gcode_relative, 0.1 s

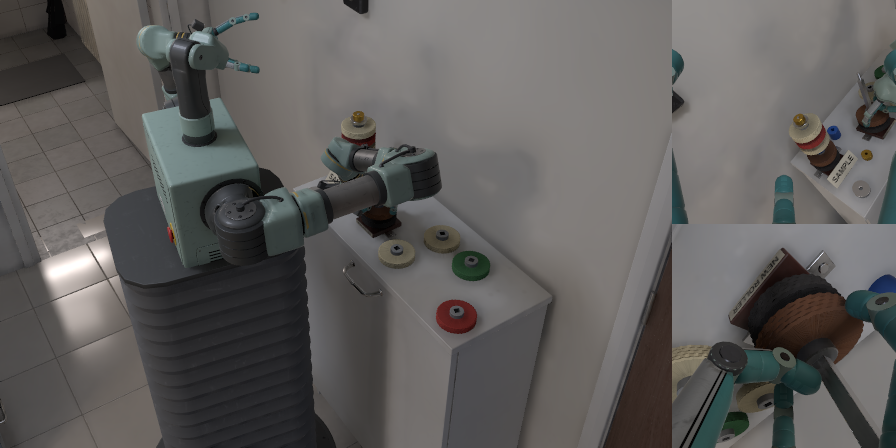R 440 112 65, 39 17 -91, 83 37 42, 71, tips 0 18 115, 49 28 148, -49 28 147. L 240 381 421, 88 -47 -7, -47 -88 1, 142, tips 0 82 147, 71 -41 147, -71 -41 147. Base. Camera -183 -1300 1307, 27 72 -64, 93 -37 -2

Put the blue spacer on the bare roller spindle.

T1 G91 G1 X-5.4 Y-1.6 Z20.2 A0.0 B0.0 C-0.8 S55.3
T1 M100 (middle) 0.9 -0.1 0.0
